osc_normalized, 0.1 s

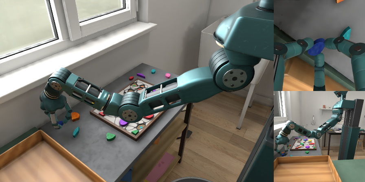R 617 282 846, 0 0 -100, -97 -24 0, 22, tips 0 -20 152, 16 9 152, -16 9 152. Base. Camera -17 576 1447, 49 -65 -58, -80 -60 -1

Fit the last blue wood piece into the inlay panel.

[0.001, 0.000, 0.072, 0.000, 0.000, 0.000, 0.90, 0.000, 0.000, 0.000, 0.005, -0.007, 0.002, 0.000, 0.000, 0.000, 0.000, 0.000, 0.000]
